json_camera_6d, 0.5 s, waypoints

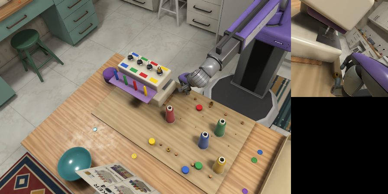R 205 -43 1237, 11 57 81, -35 -74 57, 12, tips 18 26 104, 18 69 105, 6 37 87, -8 31 78, -18 32 70. Base. Camera 1037, -11 -57 -81
{"arm": {"position": [0.205, -0.043, 1.237], "rotation": [-0.929, 0.352, -0.118, -0.353, -0.740, 0.573], "gripper": 0.012, "thumb": [0.018, 0.026, 0.104], "index": [0.018, 0.069, 0.105], "middle": [0.006, 0.037, 0.087], "ring": [-0.008, 0.031, 0.078], "little": [-0.018, 0.032, 0.070]}, "base": [0.000, 0.000, 0.000]}

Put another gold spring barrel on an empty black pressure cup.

{"arm": {"position": [0.208, -0.030, 1.255], "rotation": [-0.929, 0.351, -0.118, -0.353, -0.739, 0.573], "gripper": 0.012, "thumb": [0.018, 0.026, 0.104], "index": [0.017, 0.069, 0.105], "middle": [0.006, 0.036, 0.087], "ring": [-0.008, 0.031, 0.077], "little": [-0.018, 0.033, 0.071]}, "base": [0.000, 0.000, 0.000]}
